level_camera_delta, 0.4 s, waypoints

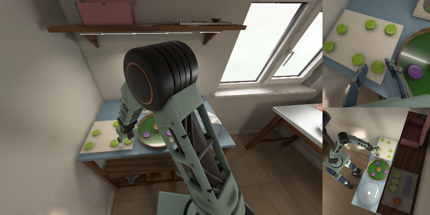R -230 613 400, -29 91 30, 73 1 69, 63. Camera 673, 0 66 75, 100 0 0

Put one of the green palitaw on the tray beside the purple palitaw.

R503528498
